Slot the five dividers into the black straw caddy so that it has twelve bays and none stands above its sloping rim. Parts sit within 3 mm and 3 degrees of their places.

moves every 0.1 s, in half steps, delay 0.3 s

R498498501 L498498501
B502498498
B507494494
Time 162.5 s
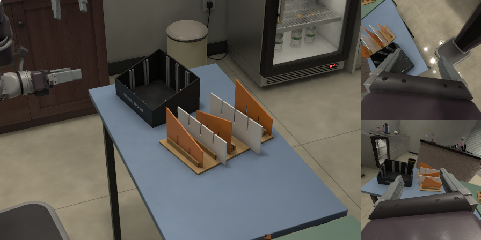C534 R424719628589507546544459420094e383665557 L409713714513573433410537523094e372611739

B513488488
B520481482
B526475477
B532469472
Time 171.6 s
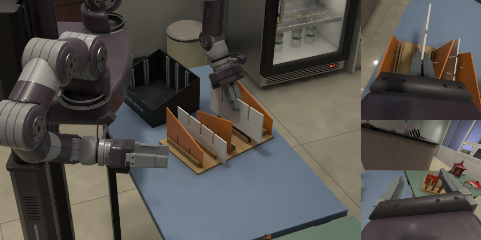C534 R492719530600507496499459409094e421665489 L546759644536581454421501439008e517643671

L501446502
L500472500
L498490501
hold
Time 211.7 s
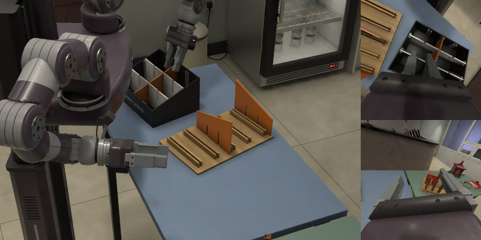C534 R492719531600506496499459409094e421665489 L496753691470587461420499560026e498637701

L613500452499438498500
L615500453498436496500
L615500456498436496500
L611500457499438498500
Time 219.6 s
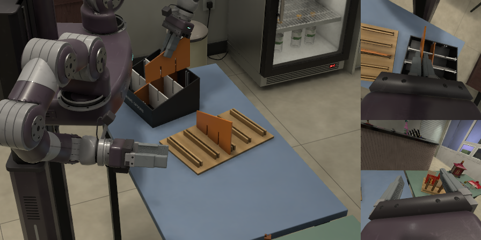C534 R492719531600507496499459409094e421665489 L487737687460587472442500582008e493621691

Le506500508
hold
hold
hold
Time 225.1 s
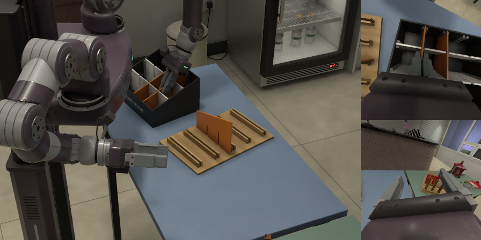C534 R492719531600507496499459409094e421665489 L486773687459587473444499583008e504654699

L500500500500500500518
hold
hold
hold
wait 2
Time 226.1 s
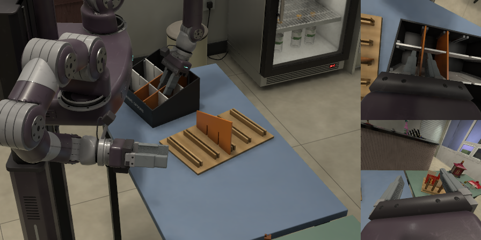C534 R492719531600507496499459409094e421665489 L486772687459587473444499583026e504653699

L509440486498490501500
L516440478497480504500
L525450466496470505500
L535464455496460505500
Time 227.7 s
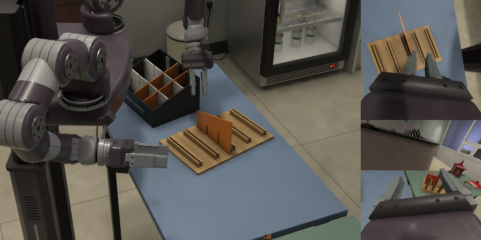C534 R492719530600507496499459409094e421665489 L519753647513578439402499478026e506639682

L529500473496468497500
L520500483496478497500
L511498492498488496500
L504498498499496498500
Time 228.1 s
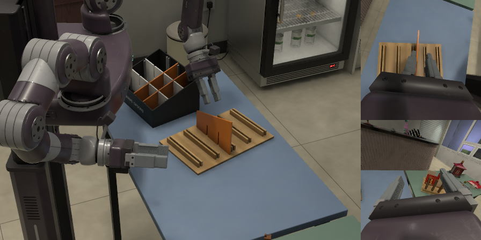C534 R492719530600507496499459409094e421665489 L527752639533575443414500449026e506640672

hold
hold
L499500503
hold
hold
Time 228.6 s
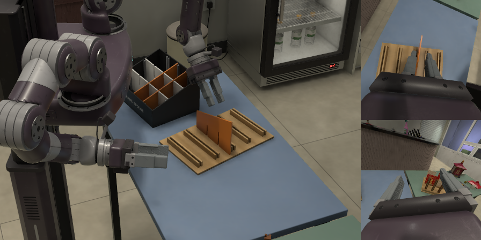C534 R492719530600507496499459409094e421665489 L529752637537574444416500445026e506641671

hold
L498512501
L499528503
L500546504
L500558504500498500500
L499562503
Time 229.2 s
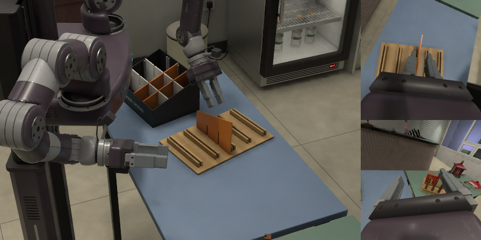C534 R492719530600507496499459409094e421665489 L529754637537574444416500445026e507642671

L499558503
L499548503
L498538501
L498526501
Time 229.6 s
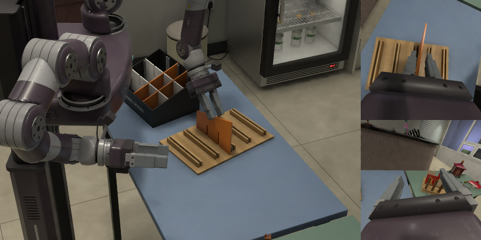C534 R492719530600507496499459409094e421665489 L529767638537574444417500445026e509654672

L498516501
L499508503
hold
hold
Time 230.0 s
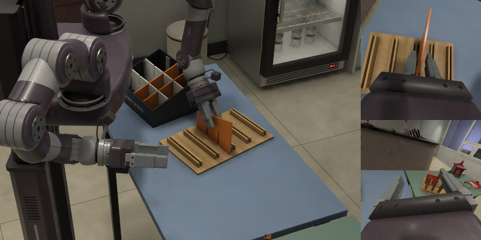C534 R492719530600507496499459409094e421665489 L529775638537574444417500445026e510663672

hold
L498498501500500500474
hold
hold
hold
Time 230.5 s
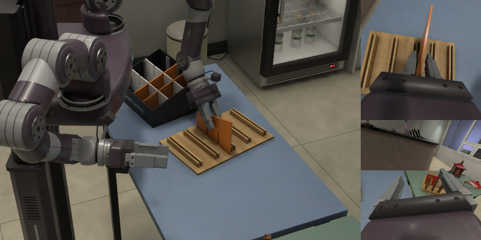C534 R492719530600507496499459409094e421665489 L529775638537574444417500445025e510663672

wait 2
L500490500
L500478500
L498456501
L499434503
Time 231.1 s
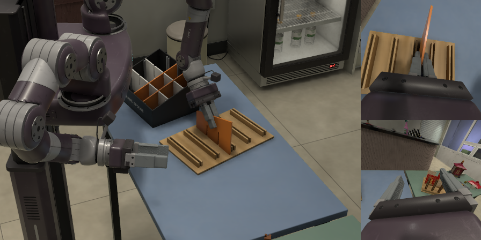C534 R492719530600507496499459409094e421665489 L529775638537574444417500445008e510663672

L501414502
L500402500
L500398500
L500404500
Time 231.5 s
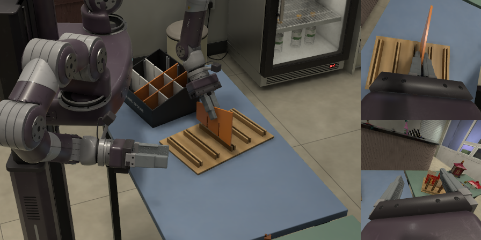C534 R492719530600507496499459409094e421665489 L529761638537575445417500444008e508650672

L500426500
L498450501
L500474500
L501490502
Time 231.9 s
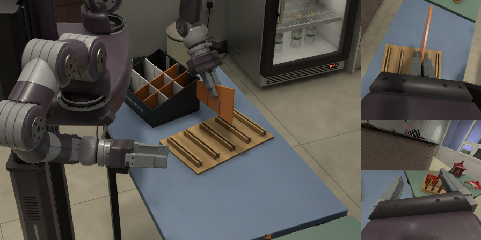C534 R492719530600506496499459409094e421665489 L529742638537575445417500444008e502631670

L501498502500500500500
hold
L497498504
L490498512500494500500e500498509
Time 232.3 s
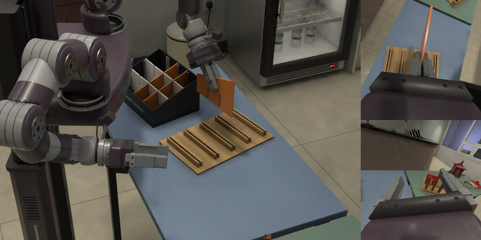C534 R492719530600507496499459409094e421665489 L529739638537574444417500444008e500628670

L483498524500486500500
L474500541500476500500
L464500553500468500500
L452500568500460500500
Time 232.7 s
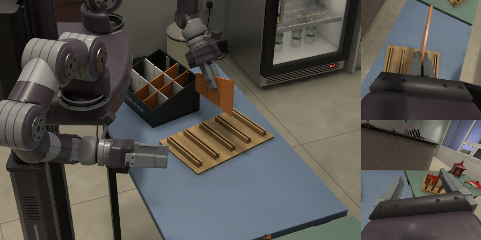C534 R492719530600506496499459409094e421665489 L527739640540574446420500440008e500627671

L445500581499452498500
L440500588499446498500
L436500593500446500500e422506562
L435500595501446502500
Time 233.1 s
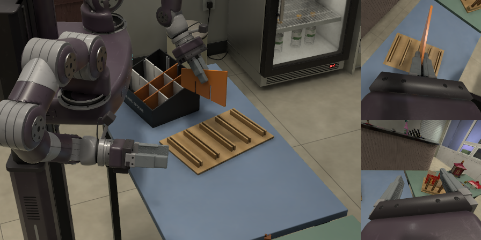C534 R492719530600507496499459409094e421665489 L518739654554574459440500420008e491628682

L435500595501444502500
L435500595500444500500
L432502594500444500500
L431502597500444500500
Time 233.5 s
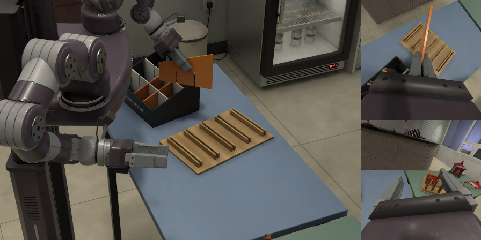C534 R492719530600507496499459409094e421665489 L506739672565574480471500404008e478629692

L432502594500444500500
L431502593501444502500
L434502589501448502500
L442502578500454500500
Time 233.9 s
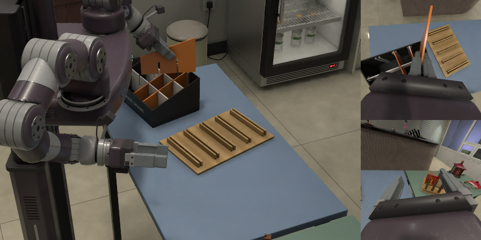C534 R492719531600506496499459409094e421665489 L492740692568573507511500401008e457631703

L452500564500462500500
L464500548501472502500
L476500535501480502500
L488500520
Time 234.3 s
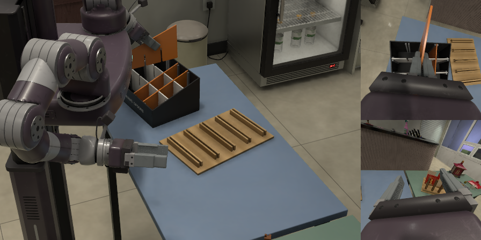C534 R492719531600506496499459409094e421665489 L477740711560573533548499412008e441631705

L497498506500496500500
hold
hold
hold
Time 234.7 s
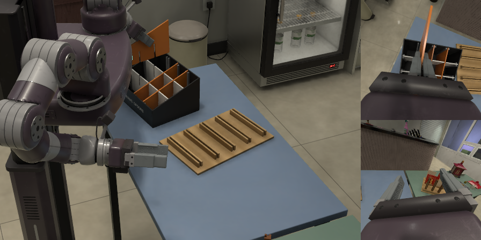C534 R492719531600506496499459409094e421665489 L474740716557573538556500417008e439630705

hold
L504500500
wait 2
L502498499
hold
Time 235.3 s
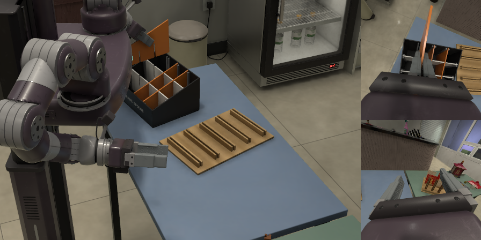C534 R492719531600506496499459409094e421665489 L474740716557573538556500417008e440630705

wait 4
L501502502
L497504504499500503500
L495508503
L496508502499500503500
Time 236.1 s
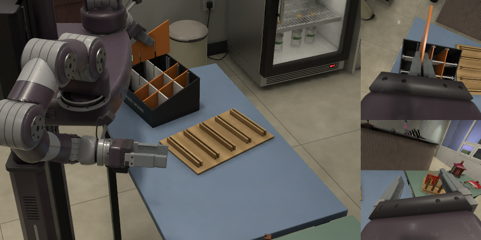C534 R492719531600506496499459409094e421665489 L475740716557573538556500417008e440630705

L498510501
L500510500
L500510500
L502510499
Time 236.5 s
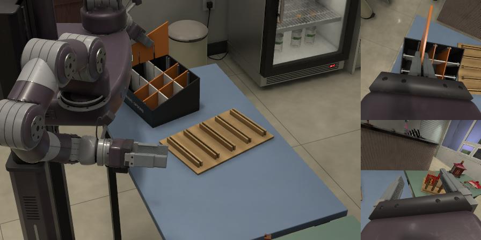C534 R492719531600506496499459409094e421665489 L474742716555574538556500417008e440632706

L502510499
L501510502
L501510502
L502510499
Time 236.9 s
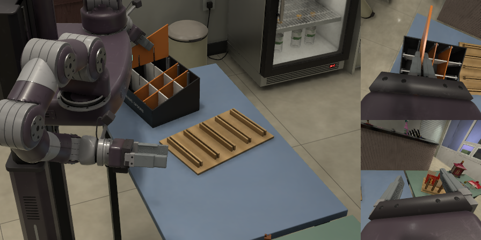C534 R492719531600506496499459409094e421665489 L474745716555574538556500417008e440634707

L502506499
hold
Le502492447
Le502492447
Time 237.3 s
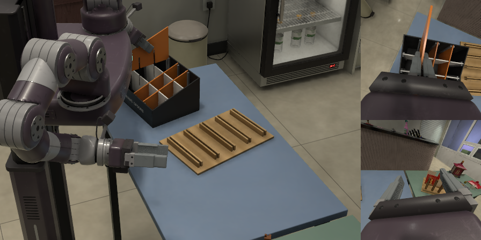C534 R492719531600506496499459409094e421665489 L474747716555574538556500417008e440637708

L500500500
L500504500
L502512499
L502520499
L503528501
L500532500
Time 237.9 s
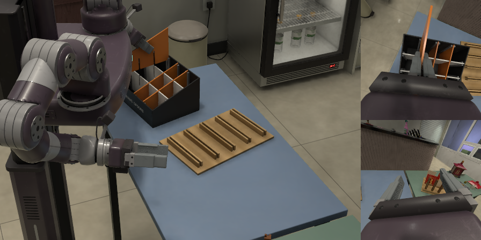C534 R492719531600506496499459409094e421665489 L474748716555574538556500417008e440638708

L500530500
L500526500
L502524499
L502522499
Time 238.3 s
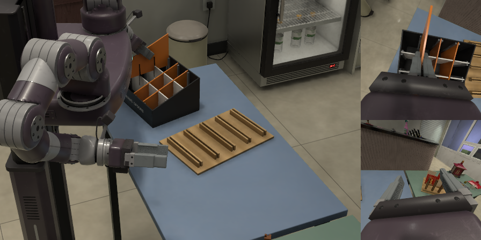C534 R492719531600506496499459409094e421665489 L474754716556574538556500417008e440644710

L502520499
L500520500
L500522500
L502526499
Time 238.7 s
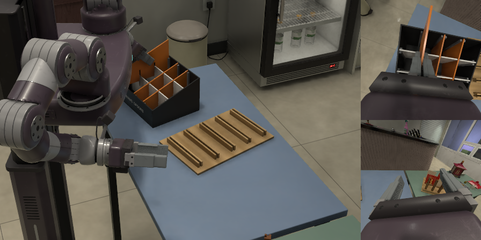C534 R492719531600506496499459409094e421665489 L474760717555574538556500417008e440650711

L502528499
L502530499
L502530499
L502530499
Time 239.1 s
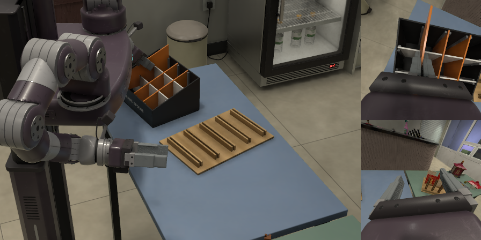C534 R492719531600506496499459409094e421665489 L474766717555574538556501417008e439657712

L501528497
L501524497
L502518499
L502514499
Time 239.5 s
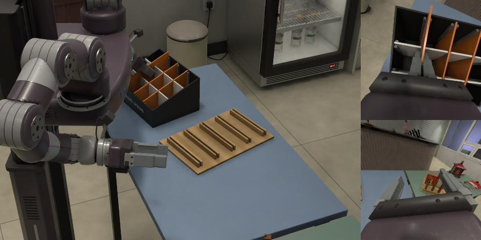C534 R492719531600506496499459409094e421665489 L474772717555574538556501417008e439662712

L502508499e503502467
L501504497
L501504497
hold
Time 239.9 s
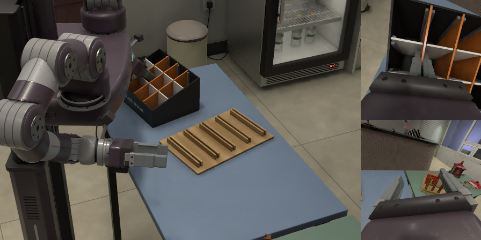C534 R492719531600506496499459409094e421665489 L474776717556574538556500417008e439666712

L502504499
hold
L501500502500500500500
hold
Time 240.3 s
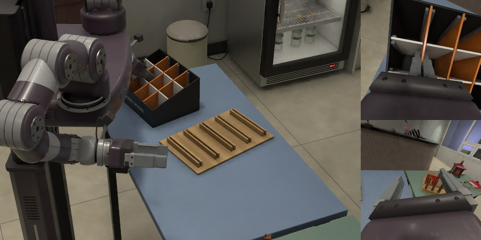C534 R492719530600506496499459409094e421665489 L474776717556574538556501417008e440666708

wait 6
L502500499500500500518
hold
hold
hold
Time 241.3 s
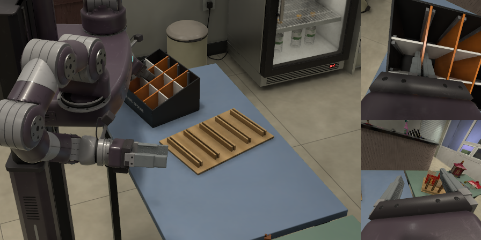C534 R492719531600506496499459409094e421665489 L474776717556574538556500417008e439666708

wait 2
L500496500
L502486499498500501500
L502474499
L502452499
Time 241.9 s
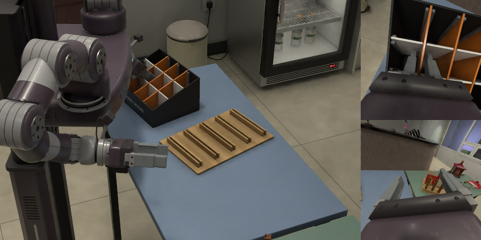C534 R492719531600506496499459409094e421665489 L474776717556574538556500417026e439666708

L501434497
L496428488
L491430475
L487436462
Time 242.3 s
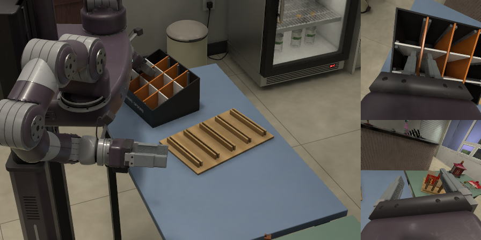C534 R492719531600506496499459409094e421665489 L474768716555574538556500417026e440660707

L485444454
L486460460
L491474473
L497488486
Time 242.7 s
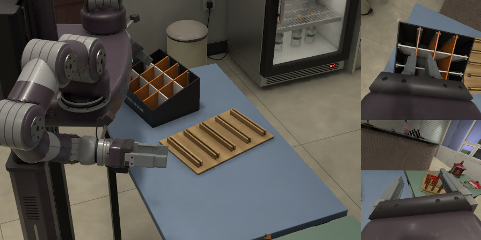C534 R492719530600506496499459409094e421665489 L470752709555574538556500417026e435642701

hold
hold
hold
hold
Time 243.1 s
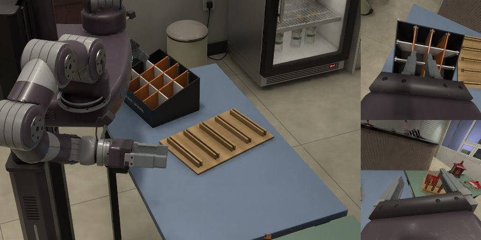C534 R492719530600506496499459409094e421665489 L469749705555574538556500417026e432639698

hold
hold
hold
hold
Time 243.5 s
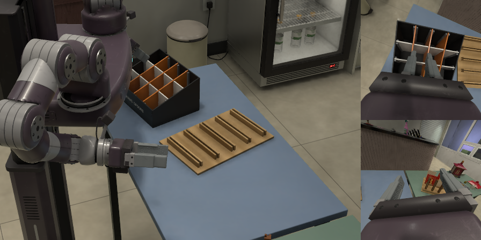C534 R492719530600506496499459409094e421665489 L469749705556574537556500417026e432639698

hold
hold
hold
hold
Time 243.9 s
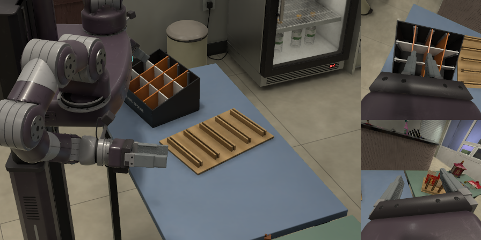C534 R492719530600506496499459409094e421665489 L469749705556574537556500417026e432639698

done
